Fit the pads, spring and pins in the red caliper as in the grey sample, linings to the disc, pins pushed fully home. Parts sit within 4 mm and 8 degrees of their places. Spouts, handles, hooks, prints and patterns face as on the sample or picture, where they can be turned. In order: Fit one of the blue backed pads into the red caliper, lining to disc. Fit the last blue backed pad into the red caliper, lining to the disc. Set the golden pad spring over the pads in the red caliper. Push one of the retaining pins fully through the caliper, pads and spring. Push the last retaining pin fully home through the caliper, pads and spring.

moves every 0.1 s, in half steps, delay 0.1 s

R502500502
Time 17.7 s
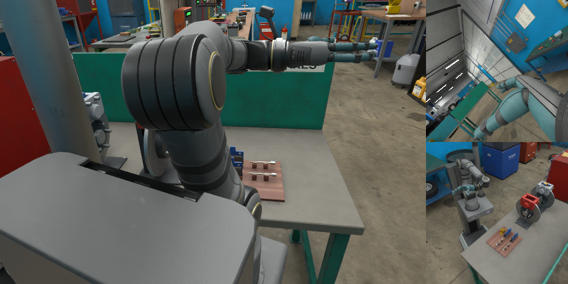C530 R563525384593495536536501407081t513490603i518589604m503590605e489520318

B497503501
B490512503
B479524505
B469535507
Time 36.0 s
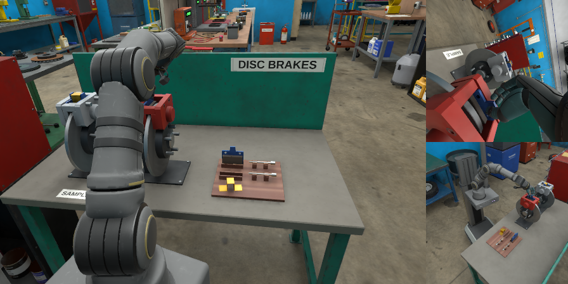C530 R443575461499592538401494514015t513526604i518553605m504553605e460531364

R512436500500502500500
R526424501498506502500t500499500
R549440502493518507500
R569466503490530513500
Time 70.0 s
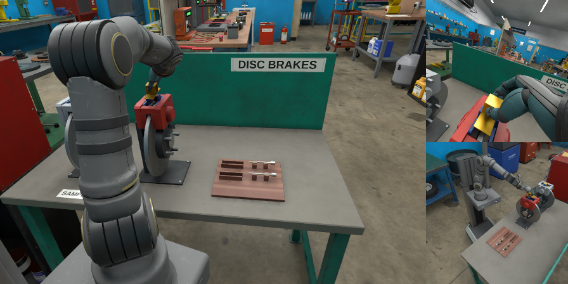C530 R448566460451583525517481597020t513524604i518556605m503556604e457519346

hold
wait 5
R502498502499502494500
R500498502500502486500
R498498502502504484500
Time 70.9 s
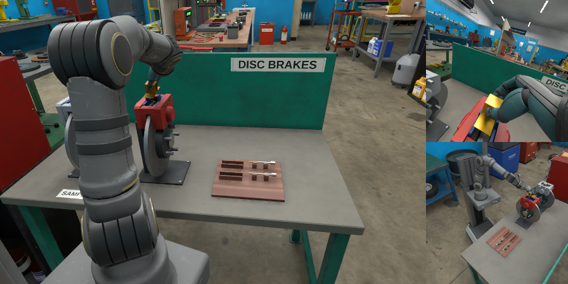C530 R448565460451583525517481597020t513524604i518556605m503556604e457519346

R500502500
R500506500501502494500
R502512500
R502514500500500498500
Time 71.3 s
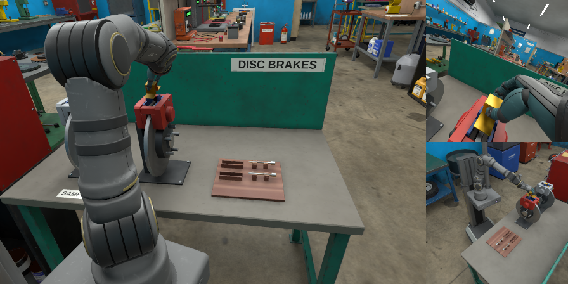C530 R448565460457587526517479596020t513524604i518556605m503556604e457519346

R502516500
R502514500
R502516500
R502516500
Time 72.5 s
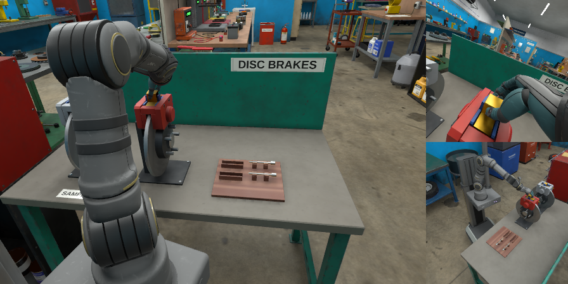C530 R448573459458587526517480596020t513524604i518556605m503556604e457519347

R503512506482500504500
R503514508480500504500t502518494i499488496m501495498
R503512510478500503500
R505510507482500502500
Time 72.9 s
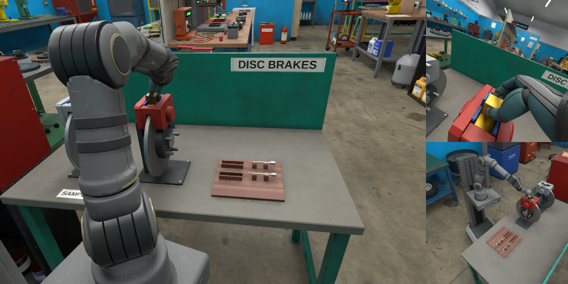C530 R448575460457588519517487598020t513524604i518556605m503556604e456520349

hold
hold
hold
hold
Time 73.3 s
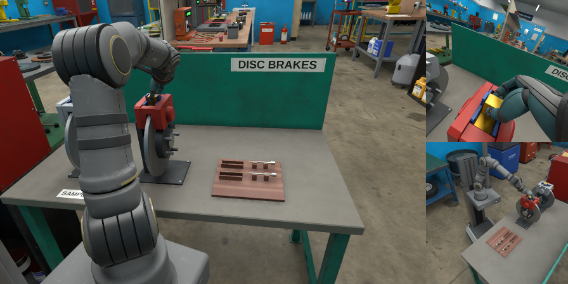C530 R448576460456589512517495598020t513524604i517556605m504556604e455521353

hold
hold
Rt501511497i500493498m500497499
Rt500502500i500499500m500499500
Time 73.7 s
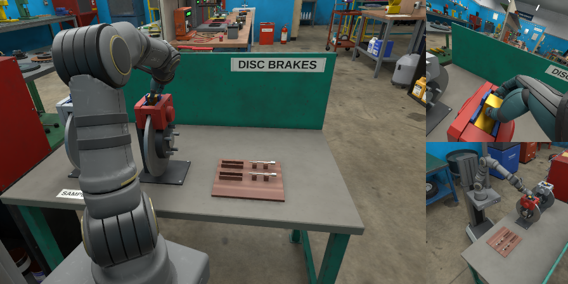C530 R448576460456589512517495598020t513524604i517556605m504556604e455521353

Rt500499500i500501500m500501500
Rt500498500i500501500m500502500
Rt500498500i500502500m500502500
Rt500498500i500503500m500503500
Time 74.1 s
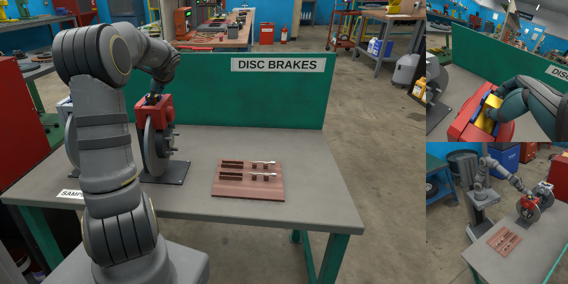C530 R448576460456589512517495598023t513522604i517558605m504558604e455521353

Rt500497500i500504500
Rt500496500i500502500
Ri500501500m500501500
Ri500501500m500501500
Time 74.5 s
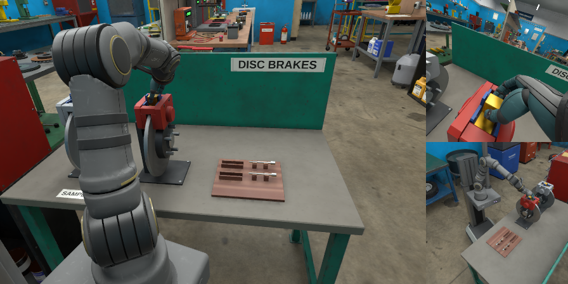C530 R448576460456589512517495598029t513519604i517561605m504560604e455521353

Rm500501501
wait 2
R502480500t500504500i500496500m499497500
R504460499i500499500m500499500
R518434498t501510498i500495499m500497499
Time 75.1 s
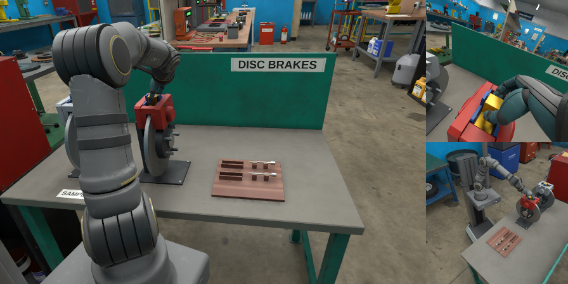C530 R448576460456589512517495598031t513517604i517561605m504561605e455521353

R539424491502502500500t500501500i501500500m500499500
R574446483502504500500t500506498i500496499m500497499
R608478474504506499500t499497501i500501501m500499500
R631512469504506499500t500502500i500499500m500499500
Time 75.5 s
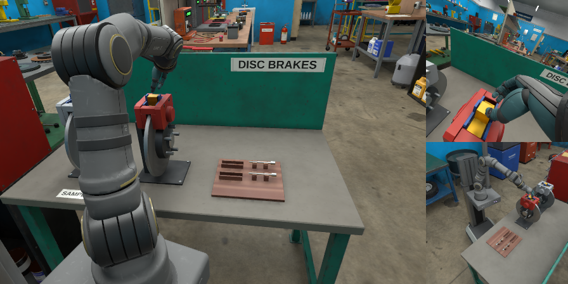C530 R453566459456589513517494598023t513523604i518558605m504559605e456520351

R641532468504506499500t501509498i500495499m500497499
R643546468504506499500t500498500i500500501m500500501
R639554470504506499500t500496501i500501501
R635564471504506499500m500502501
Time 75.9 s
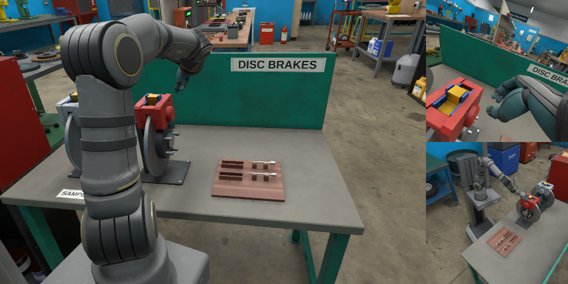C530 R473569455457589516521492598015t513528603i518555604m504556604e460520350

R632572473504506498500e523518541
R630580474504506498500t500498500
R626584474504506498500
R624586474504506498500
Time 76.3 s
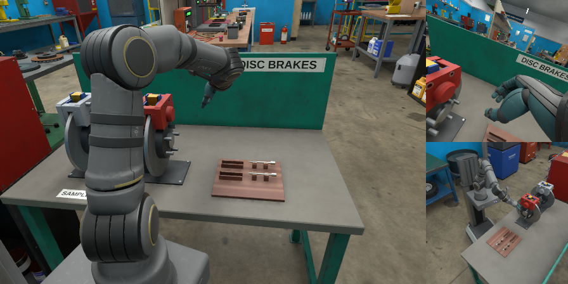C530 R493579451458589519523490597024t513521605i518558606m504558605e464522355

R624588474504506499500
R622588476504508499500
R622590476504508499500
R622590476504508498500
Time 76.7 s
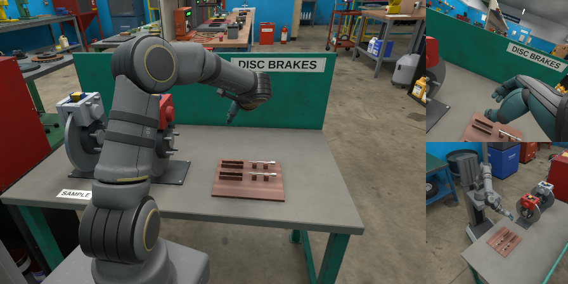C530 R512593447459588522526488596025t513520604i518558606m504558605e471528364

R622590475504506498500
R622590475504506498500e578574541
R620590475504506499500e581582534
R616594477504506499500
